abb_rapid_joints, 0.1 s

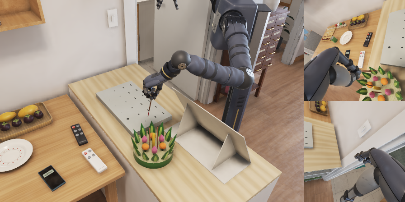R joints 145 56 -112 136 92 -78 78, 402 -180 455, 0 0 -100, 100 0 0, 96, tips 15 -12 123, 21 106 124, 4 106 125, -13 107 122, -28 104 102. L joints -6 70 33 87 81 -80 -22, 450 598 316, 1 0 -100, -99 16 -1, 0, tips 15 -42 124, 23 -47 125, 6 -51 125, -10 -40 65, -22 -39 58. Torso joints 821. Base. Camera 411 1486 959, 4 -80 -60, -100 -6 2
T_ROB_R: MoveAbsJ [145.2,55.8,-112.5,135.6,92.0,-77.7,77.6], vmax, fine, tool0;
T_ROB_R: g_MoveTo 96.0;
T_ROB_R: Set_thumb [14.9,-12.0,123.1];
T_ROB_R: Set_index [21.1,105.7,124.2];
T_ROB_R: Set_middle [3.9,106.2,125.3];
T_ROB_R: Set_ring [-12.5,106.7,121.6];
T_ROB_R: Set_little [-28.2,104.4,102.2];
T_ROB_L: MoveAbsJ [-5.8,70.4,33.3,87.2,81.5,-79.8,-22.3], vmax, fine, tool0;
T_ROB_L: g_MoveTo 0.0;
T_ROB_L: Set_thumb [15.0,-41.9,123.9];
T_ROB_L: Set_index [22.7,-47.2,124.6];
T_ROB_L: Set_middle [6.3,-50.9,124.6];
T_ROB_L: Set_ring [-9.6,-40.1,64.7];
T_ROB_L: Set_little [-21.7,-39.0,58.3];
Set_torso [820.9];
Set_base [0.0,0.0,0.0];

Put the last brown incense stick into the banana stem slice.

T_ROB_R: MoveAbsJ [145.1,55.9,-112.6,135.6,91.9,-77.7,77.5], vmax, fine, tool0;
T_ROB_L: MoveAbsJ [-7.2,68.1,34.9,85.9,80.0,-80.0,-25.1], vmax, fine, tool0;
T_ROB_L: g_MoveTo 0.4;
T_ROB_L: Set_thumb [15.0,-42.0,124.5];
T_ROB_L: Set_index [23.3,-50.1,125.3];
T_ROB_L: Set_middle [6.3,-50.7,124.5];
T_ROB_L: Set_ring [-9.6,-40.2,65.2];
T_ROB_L: Set_little [-20.9,-39.0,58.5];
Set_base [-0.1,0.1,0.0];
